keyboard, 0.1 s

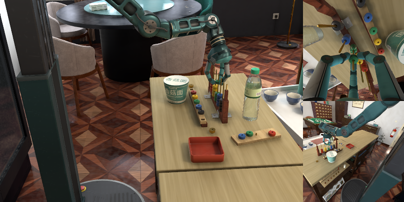R 263 571 1277, 0 100 0, -53 0 85, 21, tips 0 -18 152, 17 10 152, -17 10 152. Base. Camera 1492, -2 46 89, 100 4 0

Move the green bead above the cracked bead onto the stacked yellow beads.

> r14 x15
